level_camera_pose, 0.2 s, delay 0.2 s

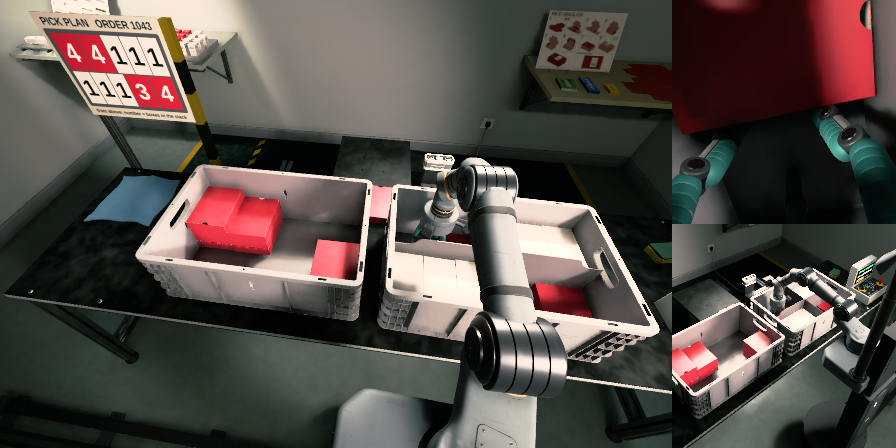R 308 837 617, 0 100 1, 34 0 -94, 73. Base. Head 10 49. Camera 871, 0 75 66, 100 0 0
R577709404500600501534500406073 B500500500 E500500

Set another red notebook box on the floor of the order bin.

R578704404517599497534492406074
